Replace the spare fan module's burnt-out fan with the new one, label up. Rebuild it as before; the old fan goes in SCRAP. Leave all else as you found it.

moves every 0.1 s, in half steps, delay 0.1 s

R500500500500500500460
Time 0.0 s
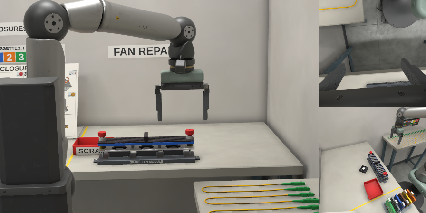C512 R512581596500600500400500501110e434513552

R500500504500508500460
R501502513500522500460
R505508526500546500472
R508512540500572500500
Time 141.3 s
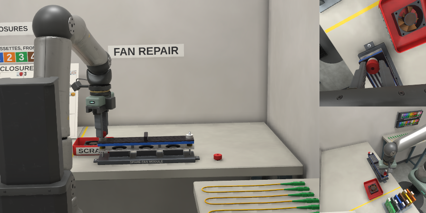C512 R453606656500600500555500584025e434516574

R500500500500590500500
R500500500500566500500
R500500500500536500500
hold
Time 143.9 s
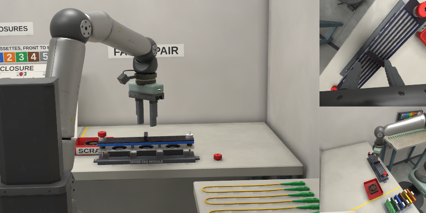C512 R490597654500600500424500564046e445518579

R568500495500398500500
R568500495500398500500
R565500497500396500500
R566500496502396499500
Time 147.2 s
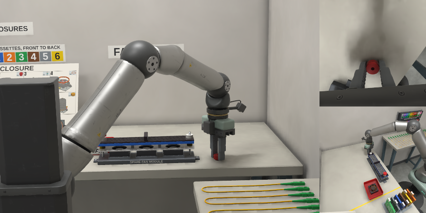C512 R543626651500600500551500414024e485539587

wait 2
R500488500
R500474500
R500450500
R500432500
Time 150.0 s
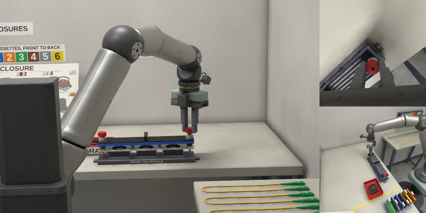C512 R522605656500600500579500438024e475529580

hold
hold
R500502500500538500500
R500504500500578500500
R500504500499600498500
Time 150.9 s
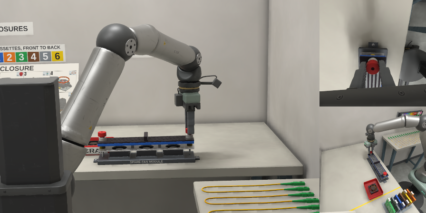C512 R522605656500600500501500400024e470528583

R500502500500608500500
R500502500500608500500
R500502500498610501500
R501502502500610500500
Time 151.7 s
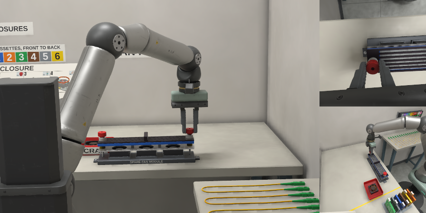C512 R522605656500600500400500508024e464527589

R501502502500610500500
R501502502500610500500
R501502502500608500500
R501502502500608500500
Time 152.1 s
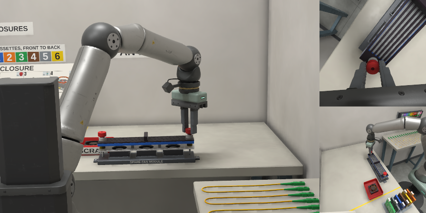C512 R521605656500600500448500585024e460528592

R501502502500610500500
R501502502502610499500
R502502499502610499500
R502502499500610500500
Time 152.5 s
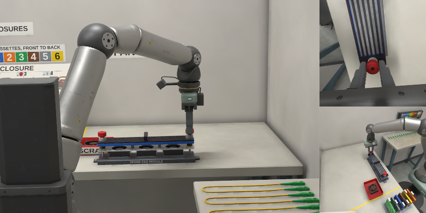C512 R521605656500600500518500598024e457528595

R502502499500610500500e491502509
R502502499502608499500
R500502500500608500500
R500502500500610500500
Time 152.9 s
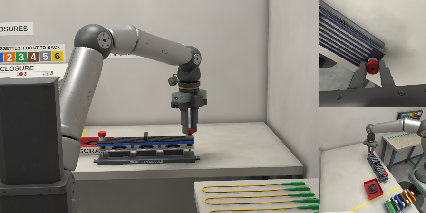C512 R521605656500600500584500553024e455529597

R500502500499610498500
R500502500499610498500
R500502500500606500500
R500500500500590500500
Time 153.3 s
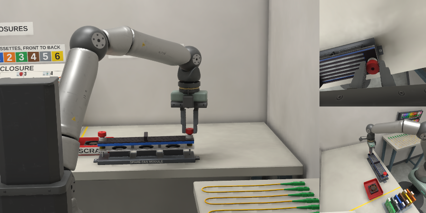C512 R522605656500600500593500463024e451530602

R499502498499574498500
R499502498500558500500e480512524
R500500500500532500500
hold
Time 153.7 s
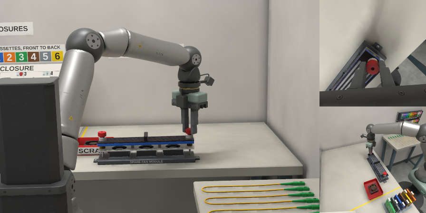C512 R522605656500600500563500422024e447532606

hold
R500500500498498501511
hold
hold
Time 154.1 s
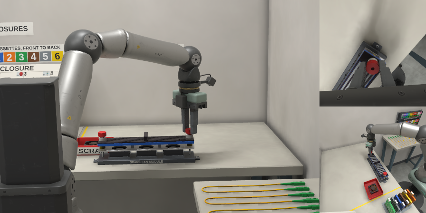C512 R522605656500600500562500422035e447532606

R499500498500472500500
R500500500502434499500
R502500499502410499500
R500500500500398500500
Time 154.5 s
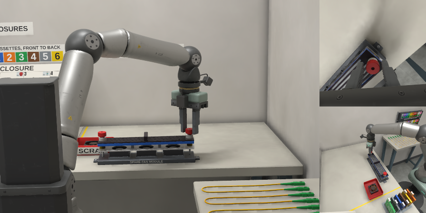C512 R522605656500600500584500446035e449531604

R500500500500392500500
R500500500500390500500
R500500500500390500500
R500500500500392500500
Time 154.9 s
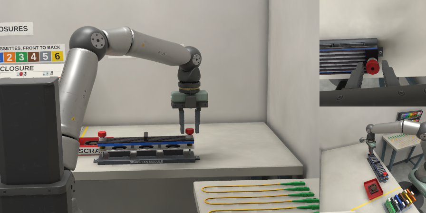C512 R522605656500600500597500525035e453529600

R500500500500392500500
R500500500500390500500
R500498500500390500500
R500498500500392500500
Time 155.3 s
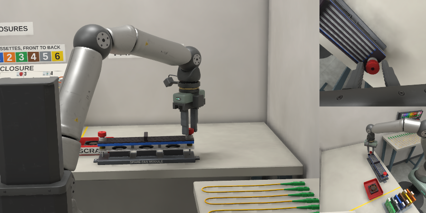C512 R522605656500600500556500583035e455528597

R500500500500392500500
R500502500500390500500
R500500500500390500500
R500498500500392500500
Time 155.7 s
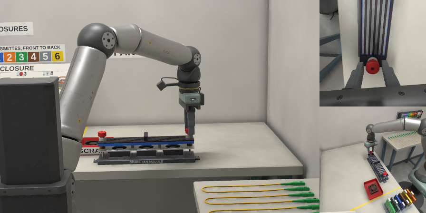C512 R522605656500600500466500594035e459527593

R500500500500392500500
R500500500500392500500
R500500500498390501500
R500500500500390500500
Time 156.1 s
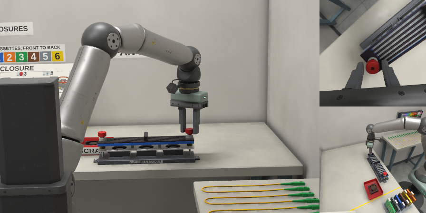C512 R522605656500600500408500539035e462527590

R500502500500392500500
R499500498500392500500
R500500500500390500500
R500500500500390500500
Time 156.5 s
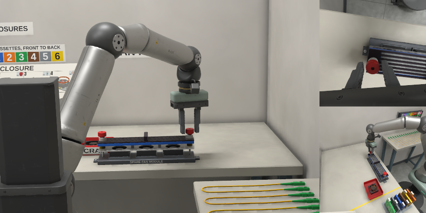C512 R522605656500600500409500458035e465527588

R500500500500392500500
R500500500500392500500
R500500500500390500500
R500500500500390500500
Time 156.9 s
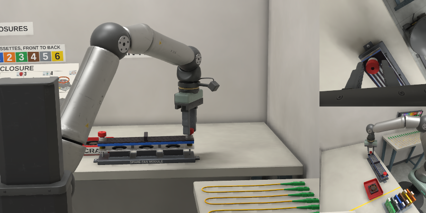C512 R522605656500600500460500408035e467527586

R500498500500392500500
R500500500500392500500
R500500500500400500500
R500500500500412500500
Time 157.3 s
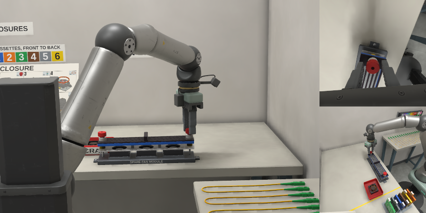C512 R521605656500600500549500413035e471528583

R500500500500434500500e523506483
R500500500500468500500
R502500499
hold
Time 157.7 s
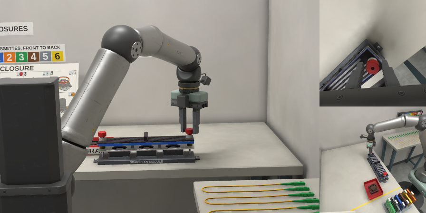C512 R522605655500600500579500438035e474529581

R500500500500500500479
hold
hold
hold
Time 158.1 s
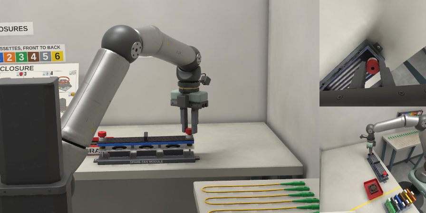C512 R522605656500600500579500438025e474529581

R500500500500518500500
R500500500500554500500
R500500500500584500500
R500500500500600500500
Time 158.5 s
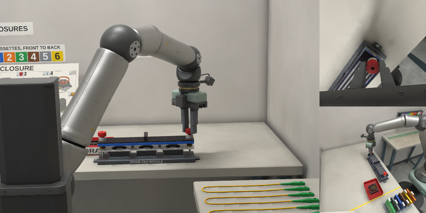C512 R522605656500600500551500414025e473528582

R500500500500608500500
R500500500500610500500
R500500500502608499500
R500500500502608499500
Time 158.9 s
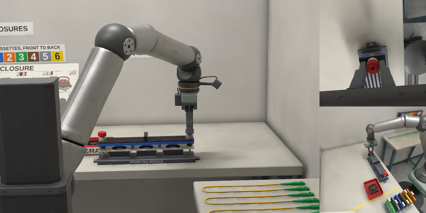C512 R522605656500600500472500404025e469528585

R500500500500610500500
R500500500500610500500
R500500500500610500500
R500500500500610500500
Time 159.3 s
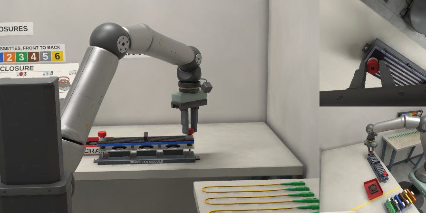C512 R522605656500600500410500456025e466527587

R500500500500608500500
R500500500500608500500
R500500500500608500500
R500500500500610500500
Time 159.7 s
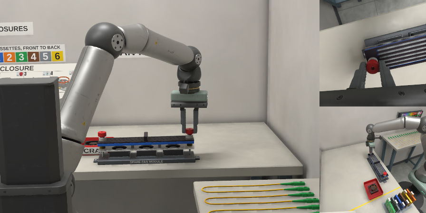C512 R522605656500600500407500537025e462527590

R500500500500610500500
R500500500500608500500
R500500500500608500500
R500500500500610500500
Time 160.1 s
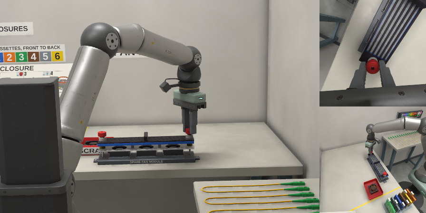C512 R522605656500600500455500589025e460527592

R500500500500610500500
R500500500500610500500
R500500500500608500500
R500500500500608500500
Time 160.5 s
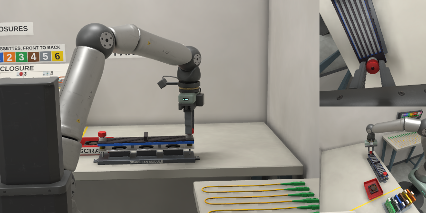C512 R522605656500600500536500593025e457528595

R500500500500610500500e492504510
R500500500500610500500
R500500500500608500500
R500500500500608500500
